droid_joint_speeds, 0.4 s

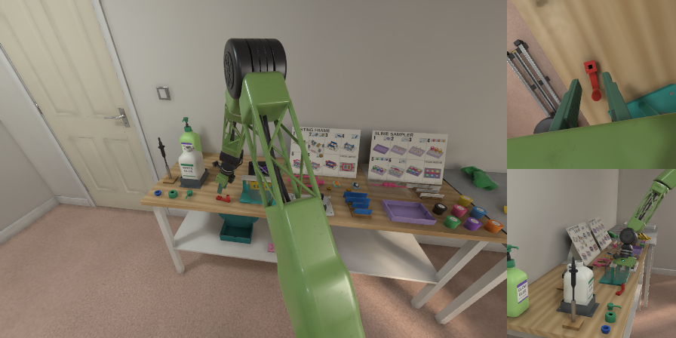R joints -9 39 110 38 22 -80, 842 177 66, 19 26 -95, 82 -57 0, 35. Torso joints 536. Base. Head -12 33. Camera 27 176 718, 82 -17 -54, -21 -98 0

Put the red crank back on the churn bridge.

[-0.03, 0.13, -0.02, 0.18, -0.09, -0.16, 0.66, 0.000, 0.000, 0.000, 0.000, 0.00, 0.00]
